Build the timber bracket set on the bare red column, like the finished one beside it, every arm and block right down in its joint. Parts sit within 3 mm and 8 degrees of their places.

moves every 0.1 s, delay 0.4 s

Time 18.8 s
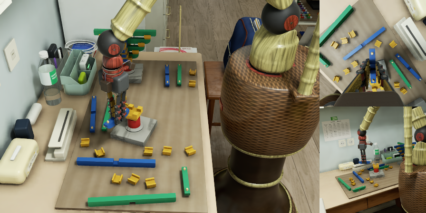C537 R465694497500600500418500558017e536551522

R509507517500495500500
R504513507
R501513501
R500510500
R501505501
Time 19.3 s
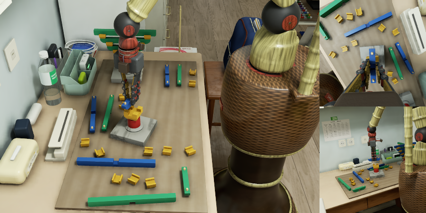C537 R476690516500600500408500539017e544543532

R502502502
hold
hold
hold
R501503500501500500500
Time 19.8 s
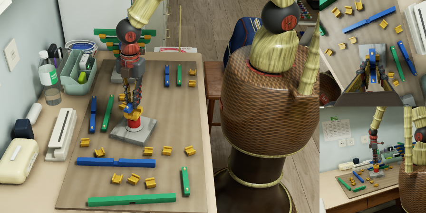C537 R476696517501600500407501537017e541546532

R501506500
R501505500
R500501501
hold
hold
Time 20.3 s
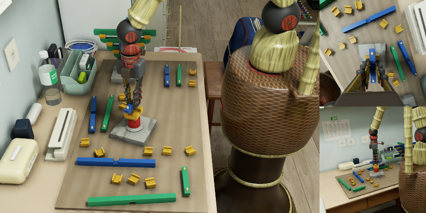C537 R476697517501600501407500537017e541546532

hold
hold
R501499501
R502502501
R502505501
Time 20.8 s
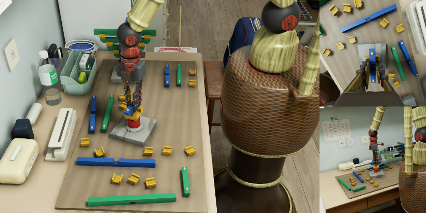C537 R476699517501600501407500537017e540547531

R502506501
R502506501500500499500
R502505501
R502502501
R502501501
hold
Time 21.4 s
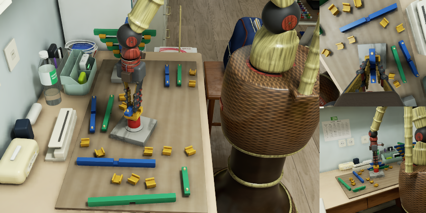C537 R476700517500600501407500537017e539548531

hold
R502501501500500500510
hold
hold
hold
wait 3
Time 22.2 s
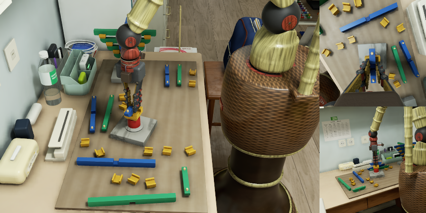C537 R476700517501600501407501537017e539548531

hold
R501492501
R500480501499500500500
R498476502
R496485503499500501500
